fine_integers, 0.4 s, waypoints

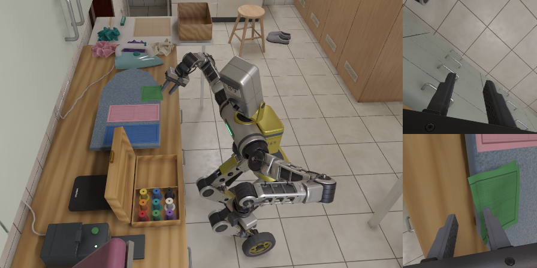R 323 -342 92, 55 -12 -83, 82 -7 56, 36. L 248 468 64, 0 0 -100, -26 97 0, 40. Base. Camera 572 1003 1128, -22 -68 -70, -96 29 3
32309,-34234,9202,19508,17461,4757,3581,24751,46786,6432,-4113,31126,-22,4009,0,0,0

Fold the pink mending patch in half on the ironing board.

32551,-33658,10786,20072,17710,4344,4581,24740,46757,6464,-4113,31126,-22,4009,-1,-1,3
